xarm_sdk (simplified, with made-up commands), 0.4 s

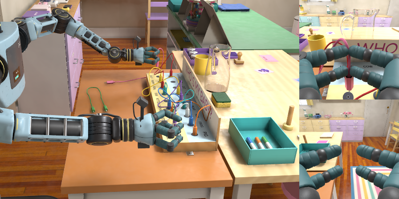R 642 -458 226, 100 0 0, 0 -100 1, 19, tips 19 -18 109, 19 18 109, -19 18 109, -19 -18 109. L 687 382 149, 100 -2 -1, -2 -100 1, 0, tips 19 6 109, 19 -8 109, -19 -8 109, -19 8 109. Base. Camera 461 -1283 696, 10 90 -42, 100 -9 2
right.set_servo_cartesian([642.3, -458.3, 225.9, 69.3, -89.6, 110.4])
right.set_gripper_position(144)
right.move_thumb(18.6, -17.6, 109.5)
right.move_index(18.6, 17.6, 109.0)
right.move_middle(-18.6, 17.8, 109.1)
right.move_ring(-18.6, -17.9, 109.1)
left.set_servo_cartesian([687.0, 382.2, 148.7, 140.0, -89.5, 38.8])
left.set_gripper_position(0)
left.move_thumb(18.6, 6.3, 109.0)
left.move_index(18.6, -8.0, 109.4)
left.move_middle(-18.6, -8.3, 109.3)
left.move_ring(-18.6, 8.2, 109.3)
base.move(0.0, 0.0, 0.0)

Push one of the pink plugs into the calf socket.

right.set_servo_cartesian([642.5, -457.9, 225.8, 71.8, -89.7, 108.0])
right.set_gripper_position(142)
right.move_index(18.6, 17.4, 108.9)
right.move_middle(-18.6, 18.0, 109.1)
right.move_ring(-18.6, -18.6, 109.4)
left.set_servo_cartesian([686.8, 382.1, 123.6, 196.5, -89.6, -16.7])
left.move_thumb(18.6, -1.5, 102.4)
left.move_index(18.6, 4.8, 99.6)
left.move_middle(-18.6, 4.8, 99.2)
left.move_ring(-18.6, -4.5, 100.1)
